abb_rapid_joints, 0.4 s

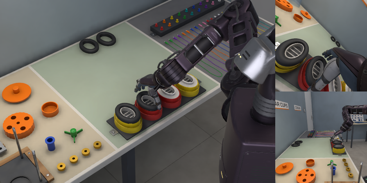R joints 55 99 -85 137 30 -70 103, 326 -400 65, 1 -2 -100, 70 -71 2, 81, tips 12 -18 100, 18 95 102, 4 95 103, -11 91 101, -24 89 85. Torso joints 628. Base. Camera 259 663 1061, 7 -74 -67, -100 -9 -1
MoveAbsJ [55.3,99.4,-84.9,137.0,30.3,-70.1,103.0], vmax, fine, tool0;
g_MoveTo 80.6;
Set_thumb [12.4,-17.8,100.0];
Set_index [17.6,95.2,101.7];
Set_middle [3.5,94.5,102.6];
Set_ring [-10.9,90.8,101.5];
Set_little [-24.0,89.3,84.8];
Set_torso [628.2];
Set_base [0.0,0.0,0.0];

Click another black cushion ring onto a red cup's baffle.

MoveAbsJ [56.8,101.6,-81.6,137.9,35.3,-70.6,98.8], vmax, fine, tool0;
g_MoveTo 72.8;
Set_thumb [12.3,-1.7,104.2];
Set_index [17.6,89.6,104.3];
Set_middle [3.6,81.2,105.4];
Set_ring [-10.9,78.0,102.3];
Set_little [-23.4,81.0,89.4];
Set_base [0.2,-0.1,0.0];
